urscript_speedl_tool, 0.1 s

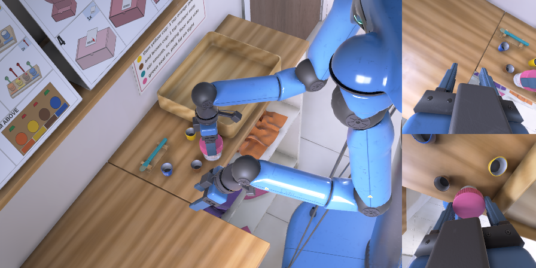R -111 1489 1104, 0 100 0, -6 0 100, 71. L -146 1435 873, -63 76 14, 22 0 98, 54. Base. Camera 1554, -8 79 60, 100 10 0

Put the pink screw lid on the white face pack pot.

speedl(in_tool([0.003, -0.004, 0.002, 0.04, -0.06, 1.99]), a=5) # right
rq_move(89) # right
speedl(in_tool([0.000, 0.000, 0.000, 0.00, 0.00, 0.00]), a=5) # left
rq_move(109) # left
set_base([0.000, 0.000, 0.00])
